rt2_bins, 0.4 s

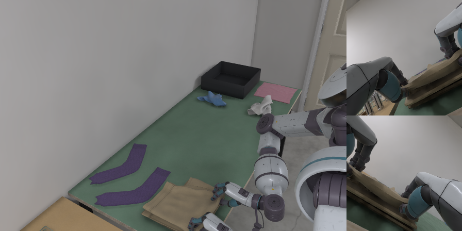R 484 1 886, 75 -2 -66, 66 0 75, 3, tips 22 40 153, 31 63 155, 5 64 154. L 481 189 891, 75 -1 -67, -67 -1 -75, 1, tips 21 -42 153, 30 -63 155, 5 -64 154. Base. Camera 108 902 1905, 47 -71 -52, -84 -54 -2

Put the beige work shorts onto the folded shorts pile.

0 128 128 128 128 128 128 166 127 105 133 128 154 130 128 144 130 128 128 128 128 128 128 164 126 152 133 128 103 130 128 112 129 128 128 128
